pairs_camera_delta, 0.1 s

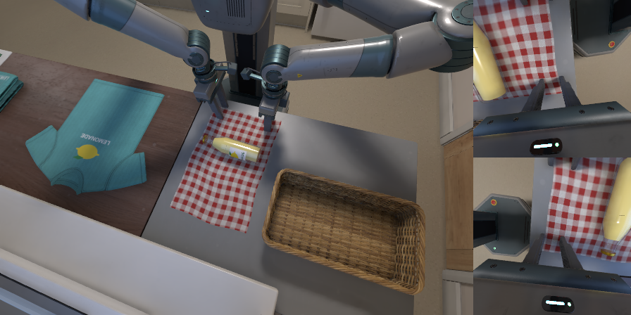R -53 -173 796, 20 42 88, -34 88 -34, 40. L 115 -123 764, 7 39 92, 34 -88 34, 40. Base. Camera 1437, -7 -39 -92

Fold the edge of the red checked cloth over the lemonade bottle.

R: position x=-1 y=+3 z=+3 rotation rx=-0.2 ry=+0.0 rz=+0.1 grip=-7 | L: position x=-1 y=+3 z=+3 rotation rx=+0.1 ry=+0.0 rz=+0.0 grip=-7 | base forward=+0 left=+0 turn_left=+0.0
